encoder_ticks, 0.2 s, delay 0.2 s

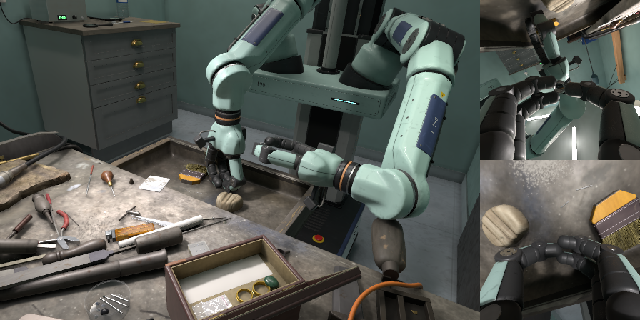R joints -44 85 -58 72 34 65 89, 676 -15 1, 0 1 -100, -47 -88 0, 0, tips 0 -8 158, 15 5 159, -15 5 159. L joints 16 79 -1 49 20 118 81, 700 89 150, -13 -99 -1, 94 -13 31, 10, tips 0 19 159, 15 -15 160, -15 -12 160. Torso joints 455. Camera 1310 372 453, -78 -43 -45, -51 86 6
1546,3015,1388,2872,2434,2793,3060,0,0,-8,158,15,5,159,-15,5,159,2234,2942,2040,2605,2273,3387,2975,10,0,19,159,15,-15,160,-15,-12,160,455

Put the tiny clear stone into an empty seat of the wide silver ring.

1547,3017,1389,2870,2434,2792,3061,0,0,-7,158,15,5,159,-15,5,159,2233,2940,2041,2607,2274,3385,2977,0,0,16,157,15,-9,156,-15,-11,160,462
